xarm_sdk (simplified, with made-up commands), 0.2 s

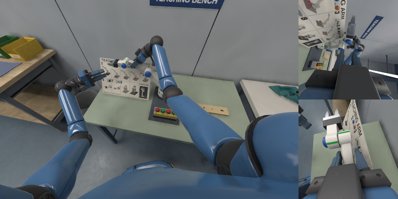R 760 -25 1066, 26 66 -71, 93 -38 0, 42. L 677 171 1080, 38 -92 0, 0 0 100, 25. Base. Camera 103 -14 1507, 59 -11 -80, -19 -98 0
right.set_servo_cartesian([759.8, -24.5, 1066.3, -179.8, -45.2, 67.8])
right.set_gripper_position(379)
left.set_servo_cartesian([677.3, 170.8, 1080.1, 89.8, 0.1, 22.6])
left.set_gripper_position(224)
base.move(0.0, 0.0, 0.0)

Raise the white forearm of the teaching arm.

right.set_servo_cartesian([759.9, -24.4, 1065.9, -179.8, -45.0, 67.8])
right.set_gripper_position(17)
left.set_servo_cartesian([677.3, 170.8, 1080.2, 89.8, 0.1, 22.6])
base.move(0.0, -0.1, 0.0)
